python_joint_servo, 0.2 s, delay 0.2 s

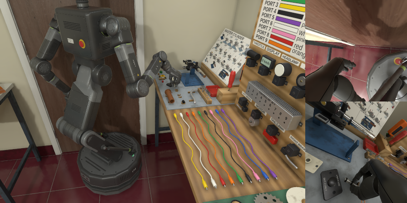R joints -12 26 3 122 -8 -94 65, 320 -400 855, 0 0 -100, 49 -87 0, 1, tips 15 34 125, 16 56 126, 6 44 64, -10 42 58, -22 41 53. L joints -44 6 1 77 3 -39 89, -70 258 531, -11 -55 -83, 5 -84 54, 96, tips 15 12 123, 21 -106 124, 4 -106 125, -13 -107 122, -28 -104 102. Torso joints 383. Base. Camera -747 -974 1484, 69 49 -54, 58 -82 0
right.servo_j([-0.204, 0.449, 0.050, 2.130, -0.139, -1.648, 1.135])
right.gripper.move(0.001)
right.move_thumb(0.015, 0.034, 0.125)
right.move_index(0.016, 0.056, 0.126)
right.move_middle(0.006, 0.044, 0.064)
right.move_ring(-0.010, 0.042, 0.058)
right.move_little(-0.022, 0.041, 0.053)
left.servo_j([-0.771, 0.112, 0.025, 1.337, 0.059, -0.688, 1.557])
left.gripper.move(0.096)
left.move_thumb(0.015, 0.012, 0.123)
left.move_index(0.021, -0.106, 0.124)
left.move_middle(0.004, -0.106, 0.125)
left.move_ring(-0.013, -0.107, 0.122)
left.move_little(-0.028, -0.104, 0.102)
torso.move(0.383)
base.move(0.000, 0.000, 0.000)

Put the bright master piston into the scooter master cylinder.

right.servo_j([-0.103, 0.481, 0.060, 2.016, -0.082, -1.623, 1.105])
right.gripper.move(0.000)
right.move_thumb(0.016, 0.043, 0.122)
right.move_index(0.017, 0.048, 0.123)
right.move_ring(-0.011, 0.042, 0.058)
right.move_little(-0.021, 0.041, 0.052)
left.servo_j([-0.771, 0.112, 0.025, 1.334, 0.059, -0.686, 1.557])
